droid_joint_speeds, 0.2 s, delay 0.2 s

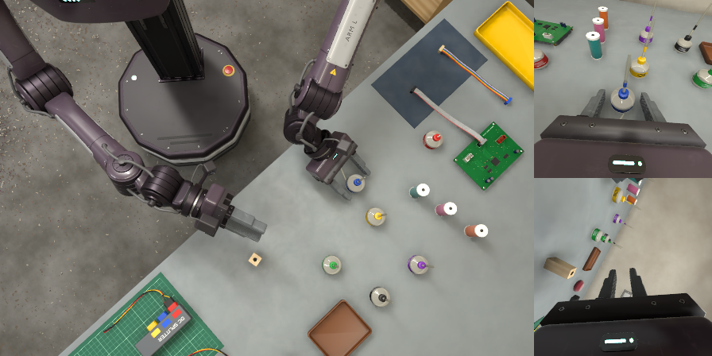R joints 31 -7 -41 75 -22 -14 77, 582 265 141, 49 86 -12, -42 36 84, 24. L joints 43 85 -75 114 -23 -66 -47, 486 498 20, 56 61 -56, 74 -68 0, 64. Torso joints 719. Camera 607 281 994, -15 1 -99, 8 100 0

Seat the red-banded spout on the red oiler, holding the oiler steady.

[0.00, 0.00, 0.00, 0.01, 0.00, 0.00, 0.00, 0.79, 0.00, 0.05, 0.07, 0.18, -0.26, -0.10, 0.22, 0.42, 0.000]
